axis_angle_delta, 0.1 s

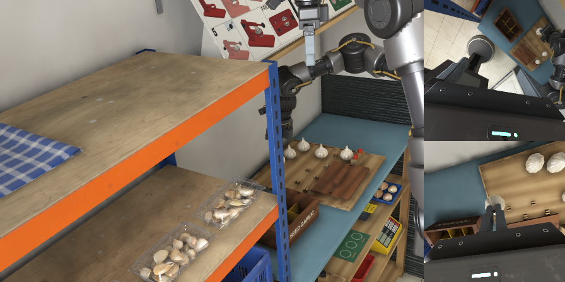R 653 -310 1004, 17 -2 -98, -13 -99 0, 7. L 426 -43 1463, 0 0 -100, 34 -94 0, 110. Base. Camera 53 1015 1811, 49 -75 -45, -86 -49 -12

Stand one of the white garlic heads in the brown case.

right position: -1.4 6.1 0.1; rotation: 0.42 0.90 0.09 0.2; gripper: 0.0
left position: 0.0 0.0 0.0
base: 0.0 0.0 0.0
